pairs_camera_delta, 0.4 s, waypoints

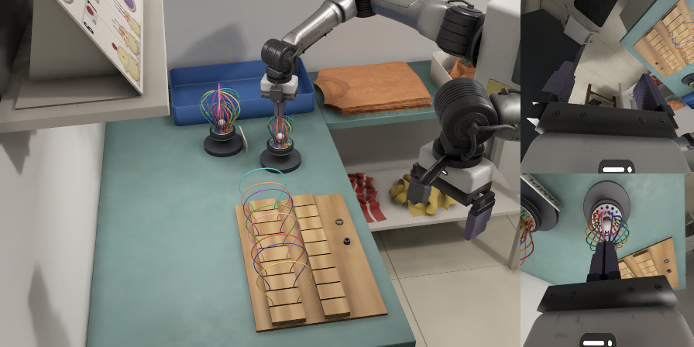R 56 -179 1857, 3 80 60, 97 13 -22, 1. L 282 55 988, 4 80 60, -60 -47 65, 94. Base. Camera 1976, -3 -80 -60

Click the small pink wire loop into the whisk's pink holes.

R: position x=+0 y=+2 z=+2 rotation rx=+0.1 ry=+0.0 rz=+0.0 grip=+12 | L: position x=+0 y=+0 z=+0
